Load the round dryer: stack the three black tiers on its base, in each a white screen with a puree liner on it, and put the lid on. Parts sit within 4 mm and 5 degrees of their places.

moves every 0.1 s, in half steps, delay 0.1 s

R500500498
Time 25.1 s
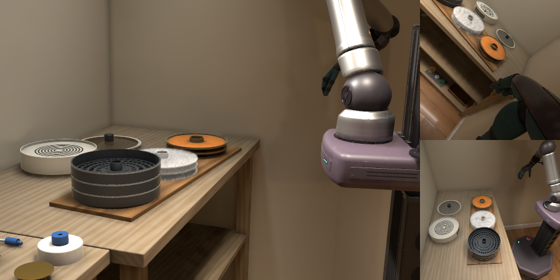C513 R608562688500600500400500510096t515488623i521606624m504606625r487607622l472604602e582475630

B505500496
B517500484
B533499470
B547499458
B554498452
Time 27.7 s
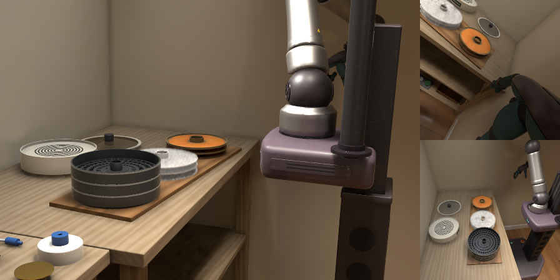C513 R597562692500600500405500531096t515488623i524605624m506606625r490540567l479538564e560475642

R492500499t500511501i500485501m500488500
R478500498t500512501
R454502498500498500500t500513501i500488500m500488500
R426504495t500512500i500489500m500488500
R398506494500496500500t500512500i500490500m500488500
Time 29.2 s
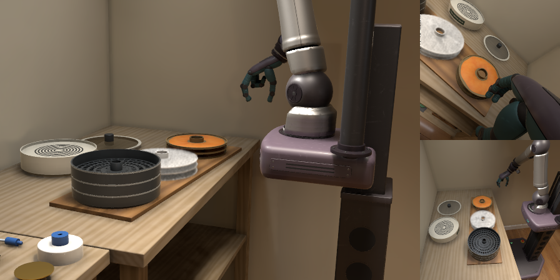C513 R537567684500600500403500524051t515514624i524580625m506580625r490540566l479539560e546464614

R361512439500496500500
R364512433500494500500
R367514425
R371514419500494502500
R374514414
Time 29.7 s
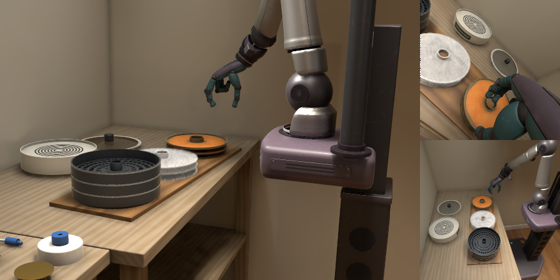C513 R510570672501600500402501521052t515514624i524580625m506580625r490540566l479539560e549462604

R378512410500494502500
R383512404
R389514399502494500500
R394514393
R398512388500494502500
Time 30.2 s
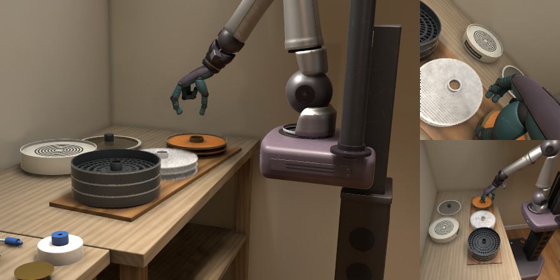C513 R483574651501600500401501517052t515514624i524580625m506580625r490540566l479539560e549462598

R403512384500494502500
R407512381500494502500
R411512377500494500500
R416512373
R420512370500494502500
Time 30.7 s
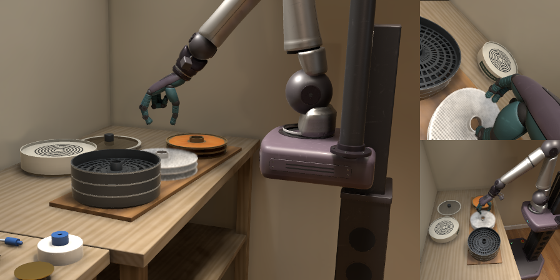C513 R465576630501600500401501513052t515514624i524580625m506580625r490540566l479539560e546462596

R426512366
R430512365500494502500
R437514363e459516442
R440518366500494500500
R450526375
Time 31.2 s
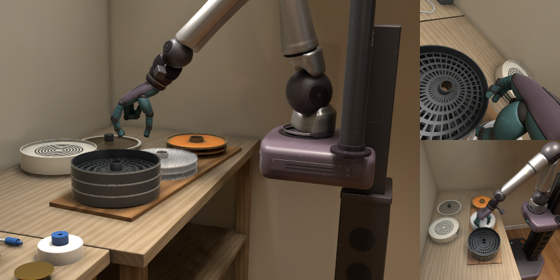C513 R450579603500600500400500510052t515514624i524580625m506580625r490540566l479539560e538464588

R460534392500496502500
R474538419
R485536450500498502500
R493528473
hold
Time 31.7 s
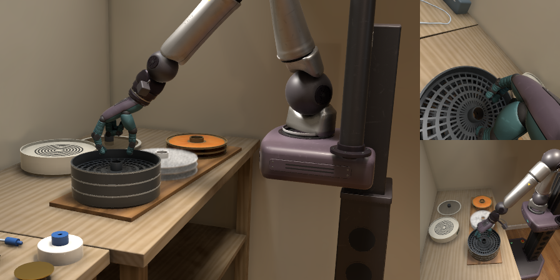C513 R443586585500600501400500508052t515514624i524580625m506580625r490540566l479539560e530469577

R500506496
hold
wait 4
R504498502
R506498503
hold
